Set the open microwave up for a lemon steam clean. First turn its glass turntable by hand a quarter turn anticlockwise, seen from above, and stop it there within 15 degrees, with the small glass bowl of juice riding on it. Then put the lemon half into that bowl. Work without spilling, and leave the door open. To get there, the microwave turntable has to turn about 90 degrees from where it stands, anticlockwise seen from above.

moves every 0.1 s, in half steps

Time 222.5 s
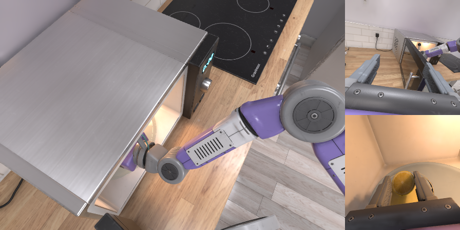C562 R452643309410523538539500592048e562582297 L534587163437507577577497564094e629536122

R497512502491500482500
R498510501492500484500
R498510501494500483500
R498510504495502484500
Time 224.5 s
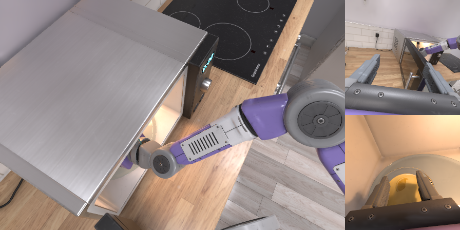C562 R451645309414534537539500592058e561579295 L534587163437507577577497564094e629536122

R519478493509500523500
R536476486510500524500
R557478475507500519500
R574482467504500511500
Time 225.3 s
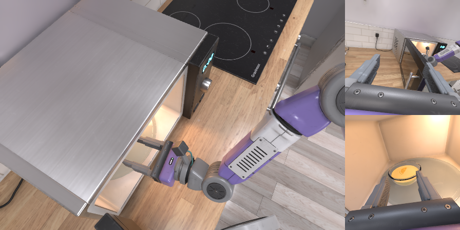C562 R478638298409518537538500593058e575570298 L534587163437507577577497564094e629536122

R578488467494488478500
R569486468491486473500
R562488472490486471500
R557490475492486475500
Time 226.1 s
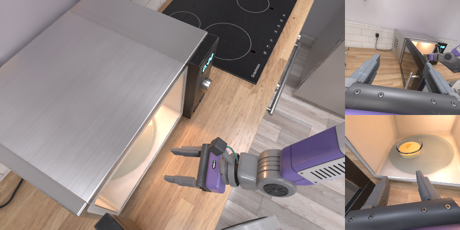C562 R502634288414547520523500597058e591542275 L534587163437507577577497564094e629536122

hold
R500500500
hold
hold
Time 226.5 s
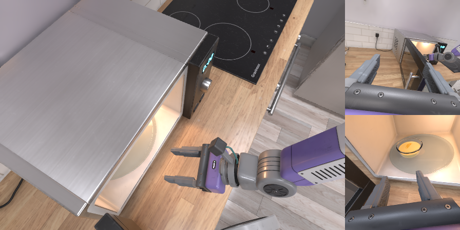C562 R502633287414547520523500597058e591542274 L534587163437507577577497564094e629536122

hold
hold
hold
hold
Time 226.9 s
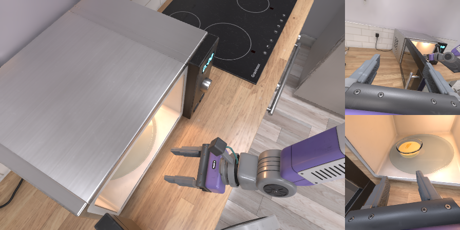C562 R502633287414547520523500597058e591542274 L534587163437507577577497564094e629536122

hold
hold
hold
hold
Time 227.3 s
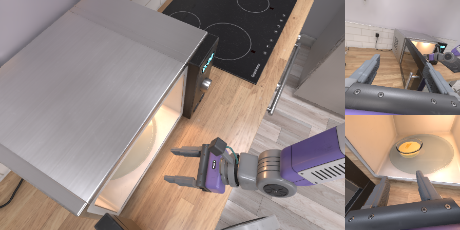C562 R502633288414547520523500597058e591542274 L534587163437507577577497564094e629536122

done
